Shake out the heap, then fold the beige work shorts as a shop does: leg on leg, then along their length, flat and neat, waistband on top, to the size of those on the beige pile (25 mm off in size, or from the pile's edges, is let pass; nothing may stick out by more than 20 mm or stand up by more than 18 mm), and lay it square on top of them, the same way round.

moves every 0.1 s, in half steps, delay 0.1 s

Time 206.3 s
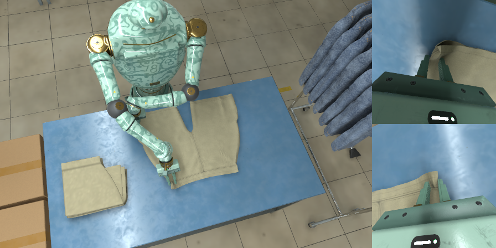C565 R505874336523580445404509473020e437802405 L450876421495600499596505528024e523816439

R496504499501500502492 L498498501500500500497
R496504501 L498498499500500500500
R496504501500500500497 L498500499500500500493
L496500499
R496504501 L498500499500500500495
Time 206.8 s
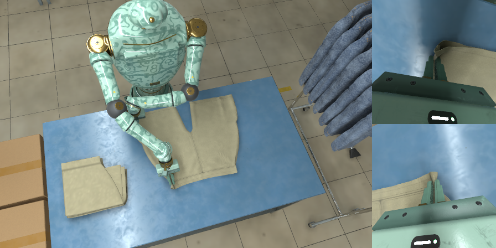C565 R505874336523580445404509472006e437802405 L450875421495600498596505527005e522816439

L498500499
R494506498
hold
hold
hold
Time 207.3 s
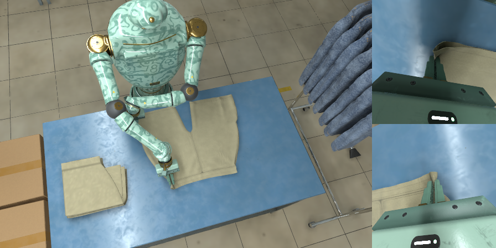C565 R504874336524580445404509472006e436802404 L449875421495600498596505527002e522816439

hold
R503496503500502500500 L512484503501500502500
R513486506501502498500 L525468507501500504500
R521480508499500496500 L533460510500500506500
R521476508498500493500 L533460510502500509500
R519474508498500491500 L535460510502500509500
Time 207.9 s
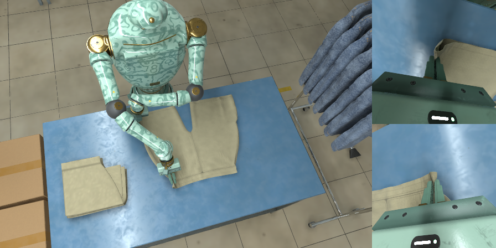C565 R507871337525579445405511473005e436801404 L454869422491600498596509527002e529814438

R521474506498500491500 L536458511502500509500
R525474507498500491500 L540456514503500511500
R529472508498500491500 L542454514503500511500
R529472508498500491500 L544452513501500511500
R527470508498502491500 L546450513501500511500e563488514
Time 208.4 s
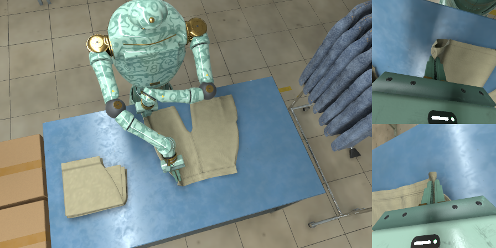C565 R513864339531576444406519473005e436798404 L465858425481598500594518528002e544810438

R529470508497502489500 L547450516502498513500
R530470511497502489500 L550448515502498513500
R532470511497500489500 L550448515500500513500
R531468509499500489500 L550448515499500512500
R533468510497500489500 L551448517497500512500
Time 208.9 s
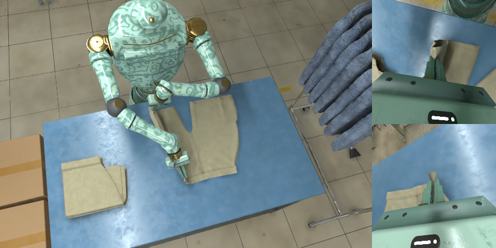C565 R521857341538572442407527473005e438796404 L478844429469595500591529529002e562806443

R533468510497502489500 L551448517497498512500
R533470510497502489500 L552448515497498512500e561488541
R531470509497502489500 L554448516497500512500
R533472510499502489500 L551450517497500512500
R533470510499502489500 L551450517497500512500
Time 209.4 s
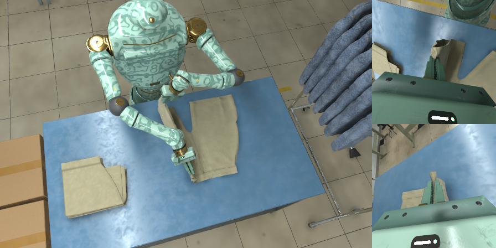C565 R530849343544567440410535474005e441794404 L492830433459591496587540528002e579801454

R531472509498502491500 L550452515499500510500
R531472509498500493500 L550454515500500508500
R529474508 L547456516
R527474508 L546458515499500502500
R527474508 L544458513e527478537
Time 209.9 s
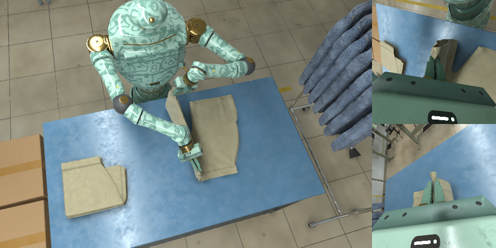C565 R538842346547564439412540475005e445792406 L505818437453588494584547528002e592795467

R525476507 L542460514
R525480507 L540464514
R523480507501500498500 L538466513
R521482506 L534470512
R519484506500500500500 L531472509
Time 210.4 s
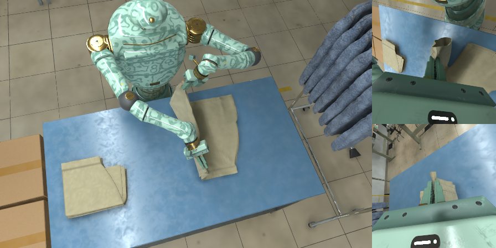C565 R544837347547564439412541475005e452790410 L516808440453588494584547528002e599789477

R517486505 L528476510
R515486504 L524478509
L513486506
R502496501
hold
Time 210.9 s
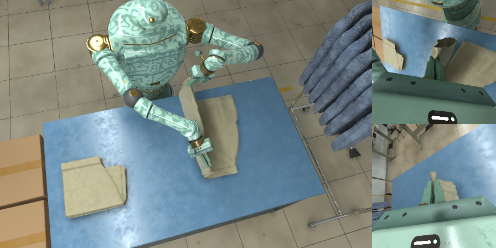C565 R548834349547564440412541475005e457789413 L522804442453588494584547528002e601785483

hold
hold
hold
L499498502
hold
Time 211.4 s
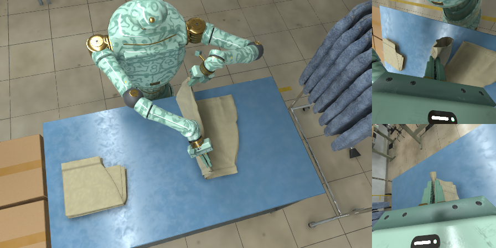C565 R548834349547564440412541475005e457789413 L522804442453588494584547528002e601785483

hold
hold
hold
hold
hold
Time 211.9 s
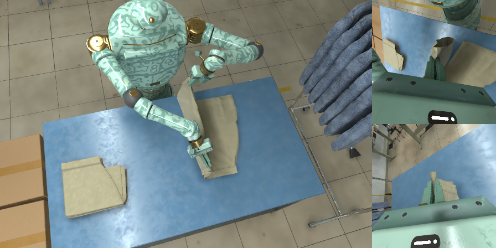C565 R548834348547564440412541475005e457789413 L522804442453588494584547528002e601785483

hold
hold
hold
hold
hold
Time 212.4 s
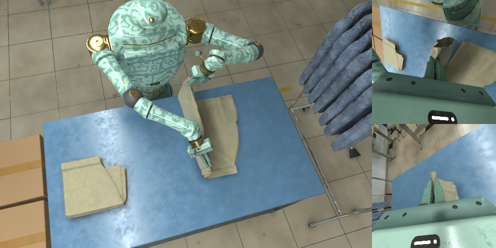C565 R548834348547564440412541475005e457789413 L522804442453588494584547528002e601785483

hold
hold
hold
hold
hold
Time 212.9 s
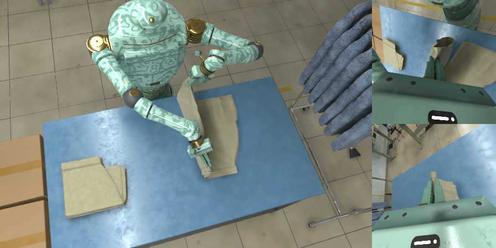C565 R548834348547564440412541475005e457789413 L522804442453588494584547528002e601785483

R498498499 L498498501
R496498499 L496498501 B500502500
R494498498 L494498500 B500503500
R494500498 L494500500 B500504500
R492500500 L492500500 B500504500
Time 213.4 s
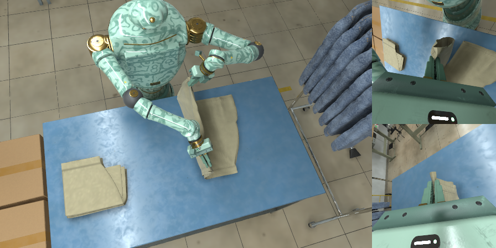C565 R548834348547564440412541475005e457789412 L522804442453588494584547528002e602785482

R490500499 L488498499 B500505500
R488498497 L488498499 B500506500
R487498496 L486498498 B500507500
R484500497 L486498498 B500507500
R482500497 L482498497 B500508500
